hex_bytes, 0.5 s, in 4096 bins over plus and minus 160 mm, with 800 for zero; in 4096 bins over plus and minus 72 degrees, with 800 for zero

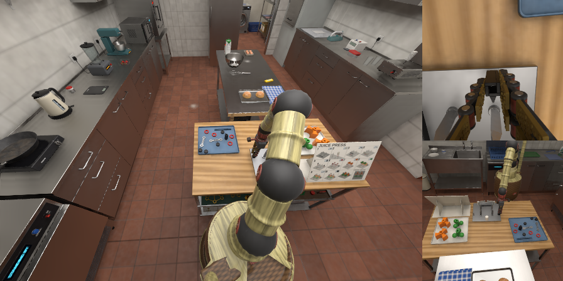R 332 894 590, 1 100 0, -1 0 100, 20. Base. Camera 1792, 0 78 62, 100 0 0

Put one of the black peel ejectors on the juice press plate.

8037FA819801809800BB3800800800
